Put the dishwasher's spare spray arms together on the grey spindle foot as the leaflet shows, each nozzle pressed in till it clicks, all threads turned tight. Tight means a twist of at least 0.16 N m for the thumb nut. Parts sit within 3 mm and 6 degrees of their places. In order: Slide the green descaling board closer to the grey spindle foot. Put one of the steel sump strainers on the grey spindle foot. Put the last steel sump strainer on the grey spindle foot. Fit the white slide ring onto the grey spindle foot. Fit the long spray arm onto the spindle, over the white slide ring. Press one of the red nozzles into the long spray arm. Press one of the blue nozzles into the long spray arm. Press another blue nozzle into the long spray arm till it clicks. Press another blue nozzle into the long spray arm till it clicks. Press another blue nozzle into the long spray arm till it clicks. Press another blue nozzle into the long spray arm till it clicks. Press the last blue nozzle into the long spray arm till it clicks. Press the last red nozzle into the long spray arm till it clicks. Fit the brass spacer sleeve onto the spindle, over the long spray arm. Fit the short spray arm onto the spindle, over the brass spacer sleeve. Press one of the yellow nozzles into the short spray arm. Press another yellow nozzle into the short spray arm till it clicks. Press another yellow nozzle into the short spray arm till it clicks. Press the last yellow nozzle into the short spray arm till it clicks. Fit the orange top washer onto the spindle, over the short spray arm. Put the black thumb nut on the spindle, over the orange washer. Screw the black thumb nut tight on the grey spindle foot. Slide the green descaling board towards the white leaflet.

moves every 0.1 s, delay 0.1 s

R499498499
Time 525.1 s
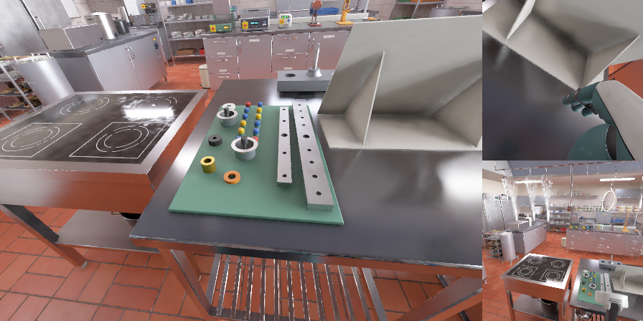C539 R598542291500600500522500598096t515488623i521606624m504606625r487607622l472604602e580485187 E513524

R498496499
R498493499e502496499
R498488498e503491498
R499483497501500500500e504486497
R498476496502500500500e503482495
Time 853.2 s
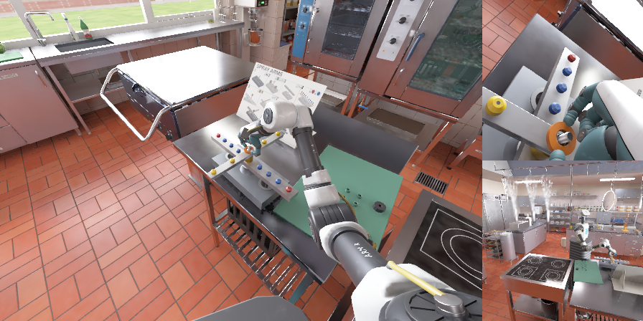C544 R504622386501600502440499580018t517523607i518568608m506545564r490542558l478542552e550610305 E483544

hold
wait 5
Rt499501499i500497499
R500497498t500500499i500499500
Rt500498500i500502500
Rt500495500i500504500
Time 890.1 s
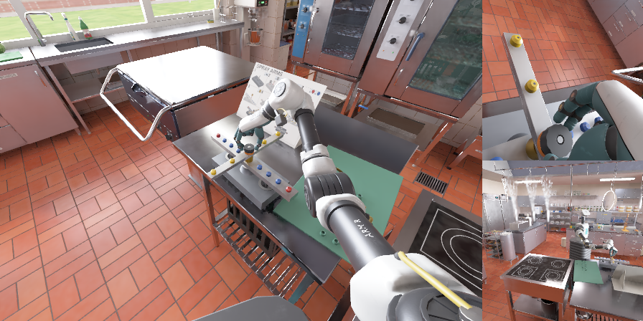C544 R504615385500600500400500508035t515523625i524574626m506572626r490540564l478539558e546594316 E483544

R500499499t500504499i500497499m500499499
Rt500512497i499493499m500495498r500501499l501501499
R499499499500501500500t500516496i499492498m500493497r500500497l501501497
R499499499500512500500t500510498i500496500m500495499
R499498498500528500500t500511497i500497499m500494498r500500497
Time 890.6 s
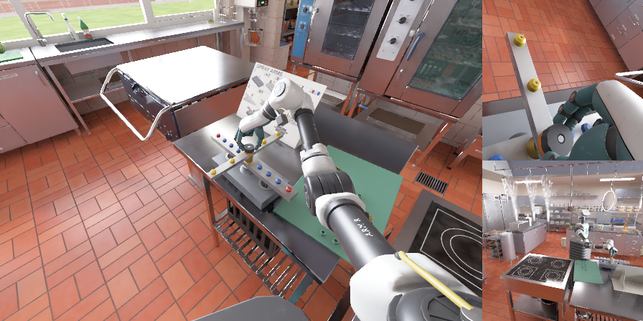C544 R504615385500600500401500512030t515525624i524570625m507571625r490540563l479540557e546595316 E483544

R499498498500540500500t501513497i499496499m499493498r500500497l501501498
R499498498501543500500t503515496i499495499m499491497l501501498
R500498499501543500500t505517496i499494499m499489497r500500497l500500498
R500498500501543500500t508519495m499487496r500501497l500500498
R501498500500532500500t510520494i498493498m499486495l500500498
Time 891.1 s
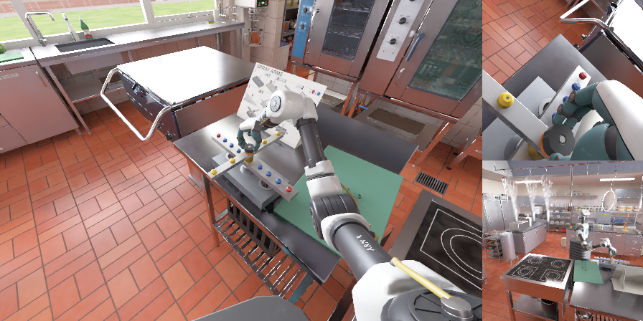C544 R504615385500600501428500570028t510527624i525570625m506571625r490540560l479540554e551605309 E483544

R499498499500515500500t511519495i498491498r500501498l500501498
Rt512519495r500501498l500501498
R499497498500501500500t513519495
Rt514520495r500501499l500501499
R499498498
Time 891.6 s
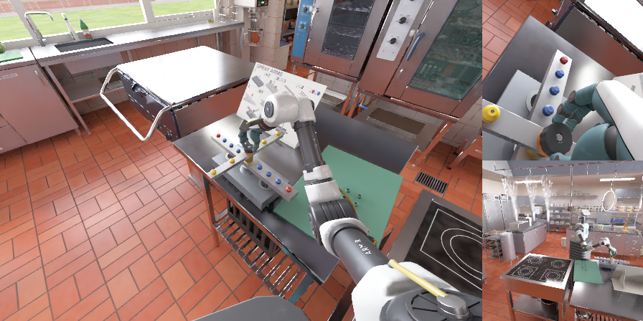C544 R504615385500600500444500583027t509528624i525570625m506570625r490542556l478542551e550607306 E483544

Rt510513497i498494499m500493498
R499497498t502503500i499499500m500498500
Rt500498500i500501500m500501500l500499500
Rt500496500i500503500m500503500
Rt502492500i500506500m500506500r500499501l500499501
R499498498t505487500i499511500m500511500r500499504l500500503
R499496498t505490501i499506500m500506500l501499503
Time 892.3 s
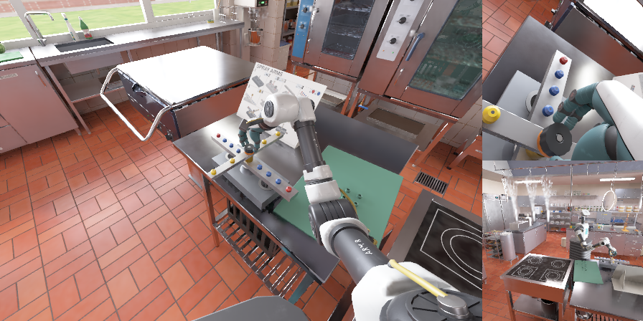C544 R504615385500600500444500583038t509521624i525575625m506575626r490541557l478541552e550607307 E483544

R499488499t504495501r500499507l501498506
R499477499t502499500m500499500
R499466499r500500504
R499460499t501500500r500500502l500500502
R500464498t501500500
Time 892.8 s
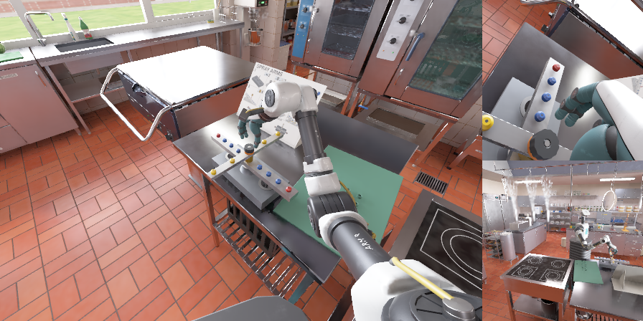C544 R504605385500600500444499583050t514514624i524580625m506580625r490540565l478539558e549604309 E483544

R500473498r500500501
R499485499
hold
hold
hold
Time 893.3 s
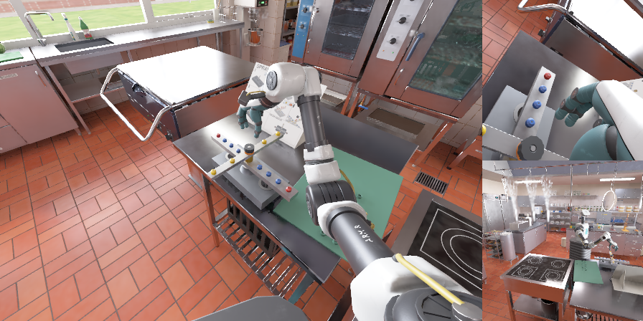C544 R504596385500600500444500583050t515514624i524580625m506580625r490540566l478539559e548598314 E483544

hold
hold
R499499498
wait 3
R509497507500499500500t500494500i500506500m500506500
R520497515500498500500
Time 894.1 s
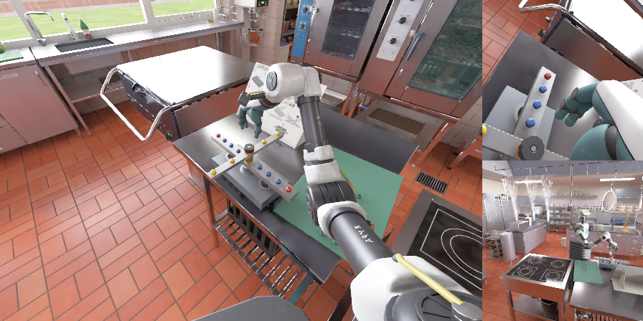C544 R504597385500600500444500583051t515514624i524580625m506580625r490540566l478539559e548599314 E483544

R531502523500496500500
R537509527500495500500i500501500
R539514529501495500500
R538517528501495500500
R535521526501496500500
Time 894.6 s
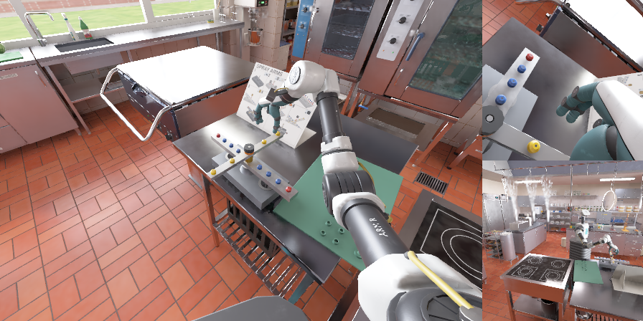C544 R523602400500600500437500578062t515508624i524585625m506586625r490540566l478539559e557590316 E483544

R532524523501496499500
R523525517501497499500
R513521509
R504512503
hold
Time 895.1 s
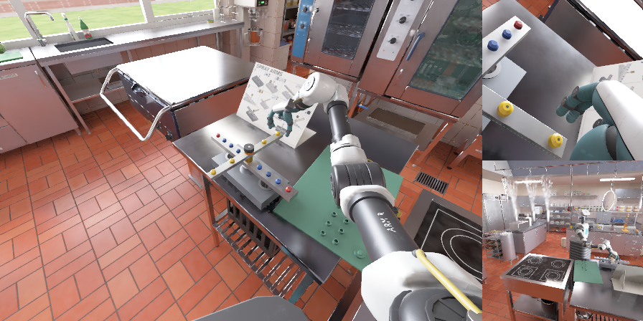C544 R534614408500600500434500575062t515508624i524585625m506586625r490540566l478539559e559587317 E483544

R499499498
R499498498500500500500
hold
hold
R499492487500499500500t500488500i500512500m500512500
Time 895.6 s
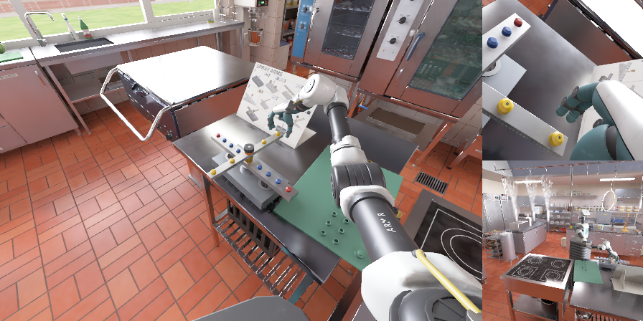C544 R534614408500600500434500575062t515508624i524585625m506586625r490540566l478539559e559587317 E483544

R499487474500497500500t501481499i500520499m500521500
R501488461500496500500t500482499
R500494452500495500500
R500501448500495500500i500502499
R500509448499495500500t500499500
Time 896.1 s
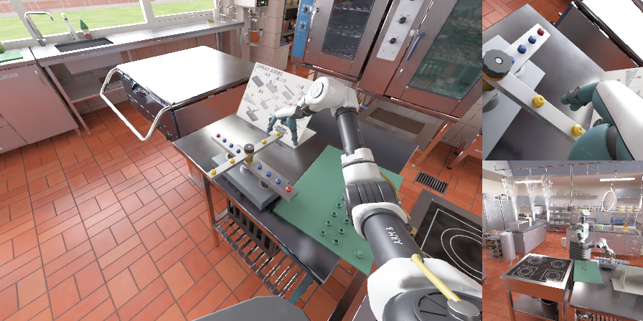C544 R534610392500600501430499571096t515489623i524605624m506606626r490540566l478539559e567595310 E483544

R500520455499495500500
R499529464499496500500
R499531478
R499525489499499501500
R499514496
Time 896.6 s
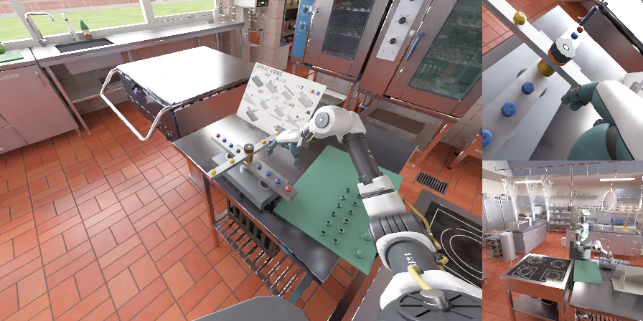C544 R534624375500600501426500567096t515488623i524606624m506606625r490540566l478539559e580605294 E483544

R499504498
hold
hold
B500500499
B495497490
B487491475
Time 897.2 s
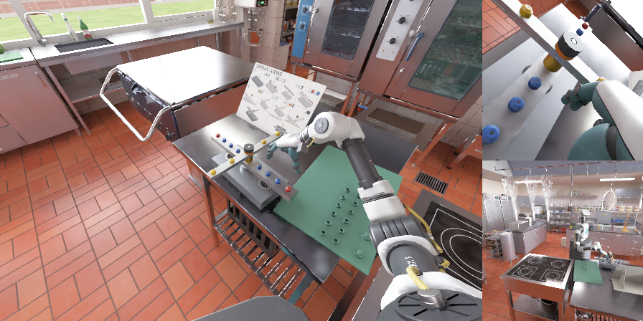C544 R534625375500600500425500567096t515488623i524606624m506606625r490540566l478539559e580605294 E483544

R502498497 B478486458
B471482446
B467480439
B467480440
B472483448
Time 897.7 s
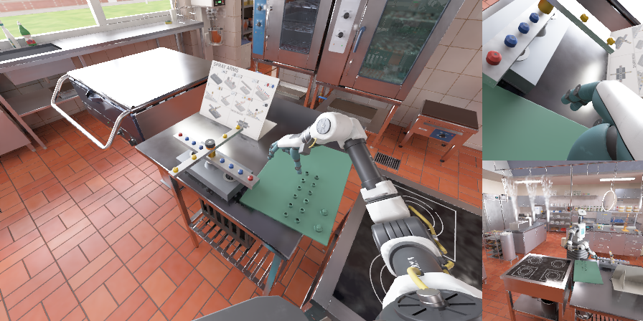C544 R534625374499600500426499567096t515488623i524606624m506606625r490540566l478539559e580605293 E483544

B480487462
B489493478
hold
hold
hold
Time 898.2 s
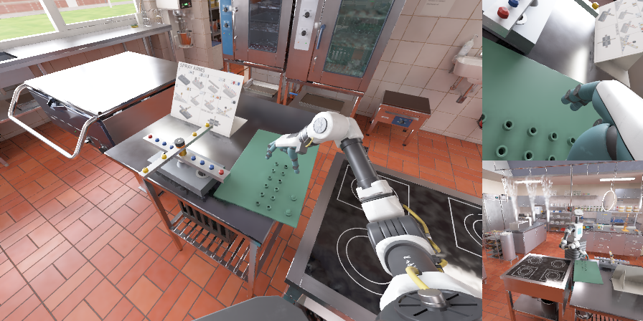C544 R533625375499600500425499567096t515488623i524606624m506606625r490540566l478539559e579606295 E483544

hold
hold
hold
hold
hold
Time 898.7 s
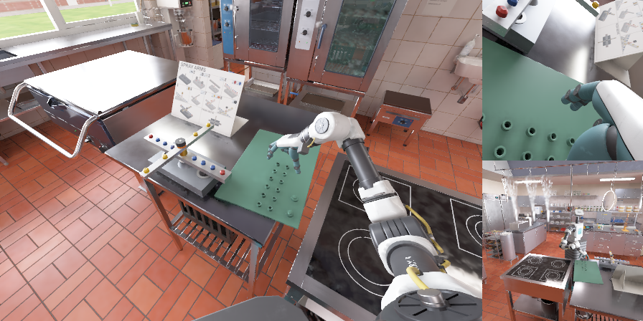C544 R534625375499600500425499567096t515488623i524606624m506606625r490540566l478539559e580605294 E483544

hold
hold
R495497488500497500500
R491496475500494500500
R487500462501492500500
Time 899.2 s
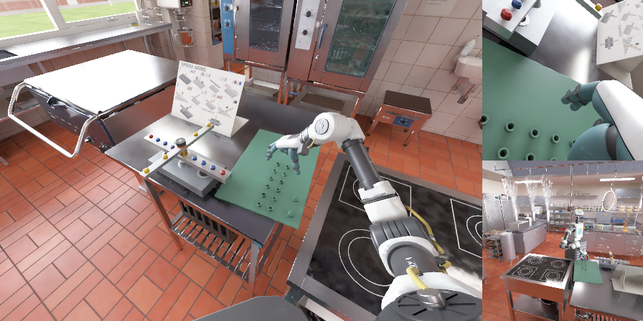C544 R533625370500600500423500564096t515488623i524606624m506606625r490540566l478539559e582606291 E483544

R484505455501490501500
R483509453500489501500
R483511453500489501500
R483514455500489501500
R483516455500489501500
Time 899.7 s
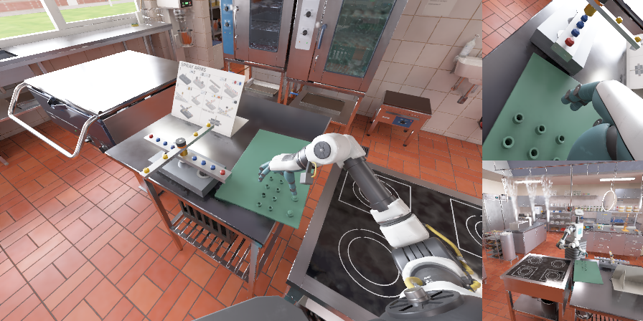C544 R525630348498600502413498549096t515488623i524606624m506606625r490540566l478539559e591608279 E483544

R484519457499490500500
R485521461500491500500
R489522472500493501500
R493520483500496501500
R496512493499498500500
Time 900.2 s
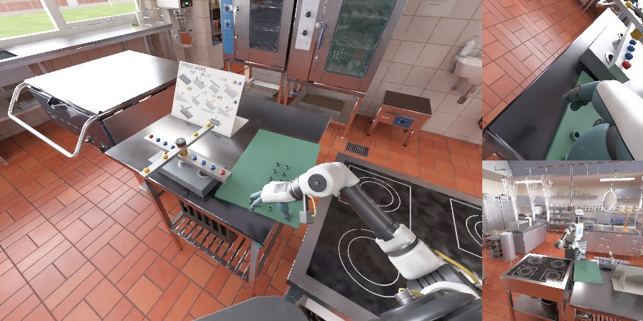C544 R519640332497600502407497536096t515488623i524606624m506606625r490540566l478539559e593611269 E483544

R498504498
hold
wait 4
R499499500
R499499501
hold
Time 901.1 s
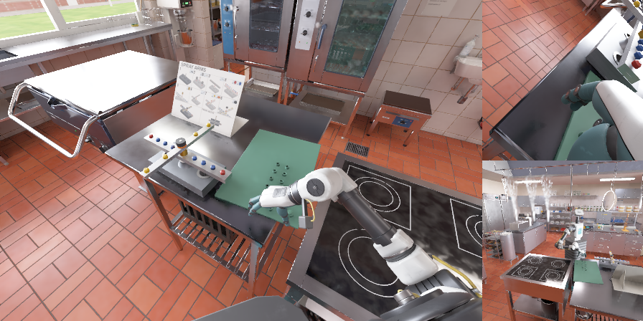C544 R519643331498600501407497535096t515488623i524606624m506606625r490540566l478539559e592613267 E483544

hold
hold
R498510499
R497520499
R498524499500501499500
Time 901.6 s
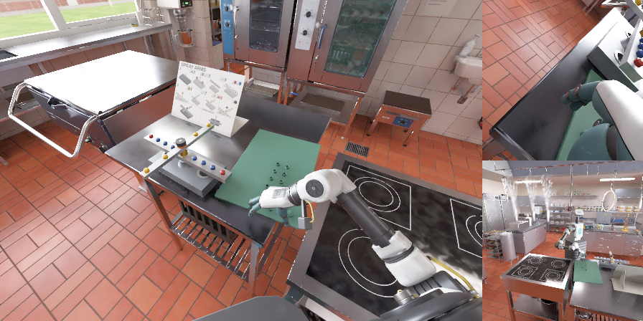C544 R518645331498600501407497535096t515488623i524606624m506606625r490540566l478539559e591614267 E483544

R499519500
R501512503
R502504507
R503500510
R504499510
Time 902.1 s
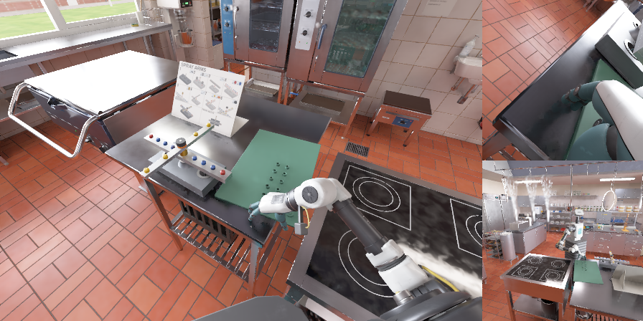C544 R519653333498600501407498536096t515488623i524606624m506606625r490540566l478539559e588617264 E483544

R503498510
R504498511
R507499517
R511499524
R513499530m498500500
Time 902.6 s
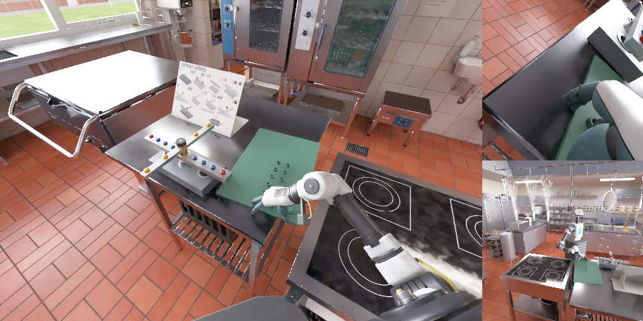C544 R522653340498600501407498536096t517488623i524606624m508606625r490540566l478539559e587617268 E483544

R514499533t498500500
R514499534t498500500m497500500
R514499533t498500500
R514499532t498500500
R513499532m497500500
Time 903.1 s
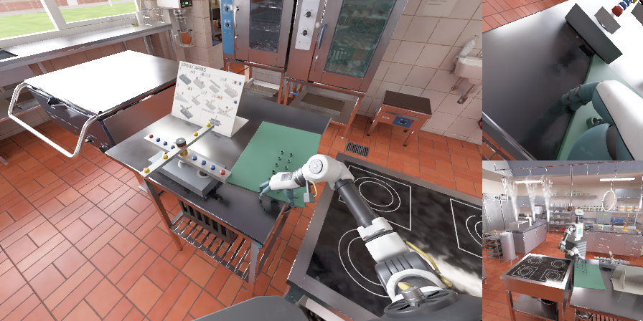C544 R531653357498600501407498536096t515488623i524606624m507607625r490540566l478539559e581615280 E483544

R510498532t499500500
R506498532t500499500
R502499531500502499500t501500500
R499499531m498500499
R497498530501502500500
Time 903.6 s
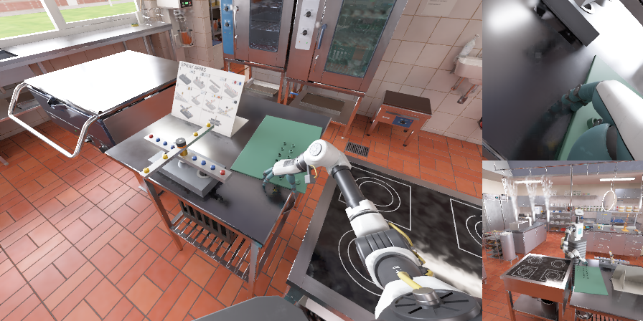C544 R534653374498600500407498537096t515487623i524606624m506606625r490540566l478539559e572612292 E483544

R497498530501502500500
R497498530
R498498531501502499500m498501500
R498498531
R498498531501502500500t498501500
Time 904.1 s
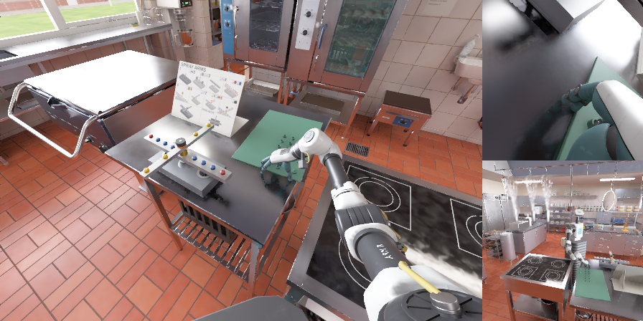C544 R533653388498600501408498539096t516487623i524606624m506605625r490540566l478539559e564607303 E483544

R497498528500502500500
R497497522m499502500
R498492509t497501500
R499484498m500502500
R500469492m501500501
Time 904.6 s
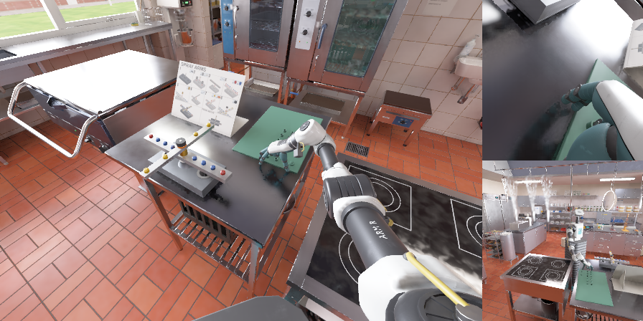C544 R532651398498600500409498541096t515488623i524606624m504607625r490540566l478539559e557594314 E483544

R500455492t501500500m502499500
R499455494
R499465496
R498480498
hold
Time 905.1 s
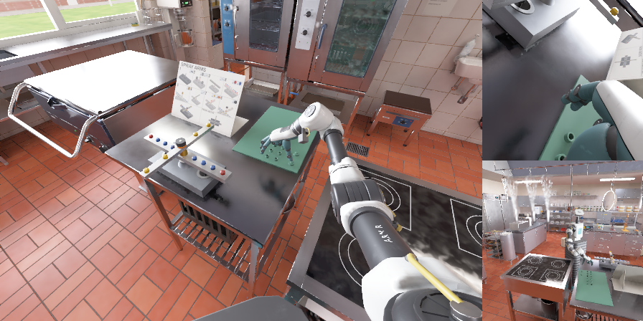C544 R532633396499600501409498541096t515488623i524606624m506606625r490540566l478539559e561596312 E483544

hold
hold
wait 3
R500497497
hold
hold
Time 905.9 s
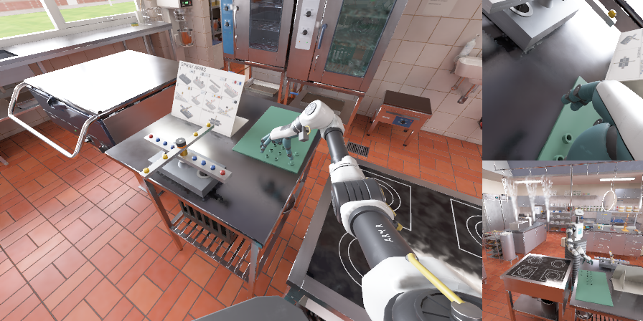C544 R532633396498600501409498541096t515488623i524606624m506606625r490540566l478539559e561595312 E483544

hold
hold
hold
hold
hold
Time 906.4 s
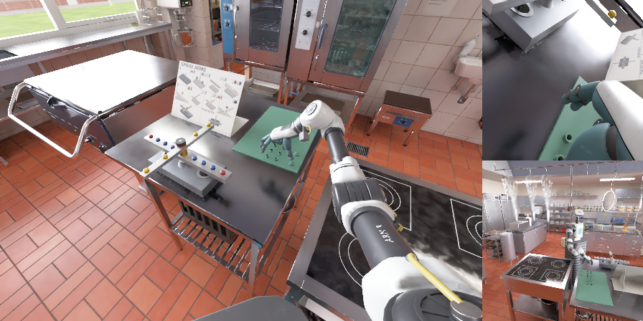C544 R532633396499600501409498541096t515488623i524606624m506606625r490540566l478539559e561595312 E483544

hold
hold
hold
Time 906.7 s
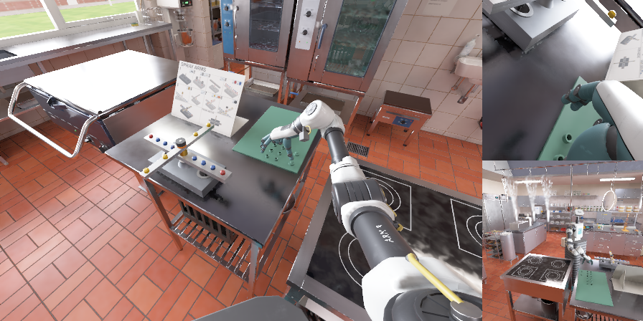C544 R532633396498600501409498541096t515488623i524606624m506606625r490540566l478539559e561595312 E483544

hold
hold
hold
hold
hold
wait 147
done
